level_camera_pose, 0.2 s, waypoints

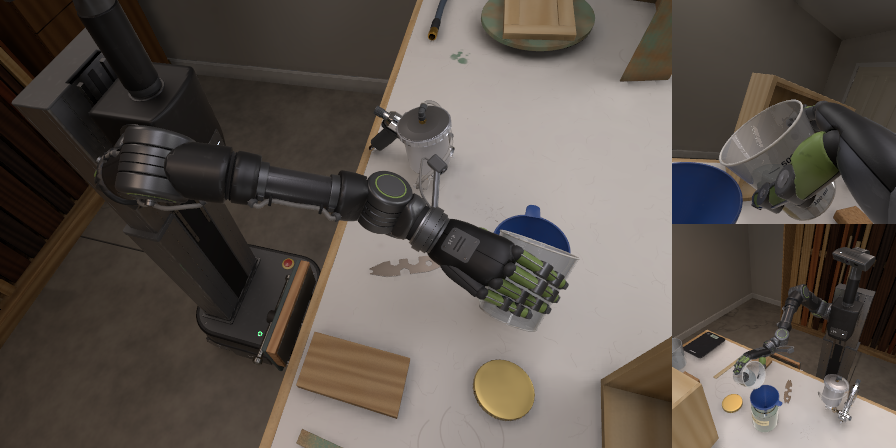R 192 540 258, 69 71 -13, 44 -55 -71, 83, tips 17 0 113, 25 101 107, 6 97 115, -12 97 112, -29 95 93. Camera 1678, -10 83 55, 99 12 0
R548635315569571487544445429083t500500500i500500500m500500500r500500500l500500500

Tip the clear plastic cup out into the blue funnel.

R548635315565573480547440435068t497512499i500498500m501488501r500494502
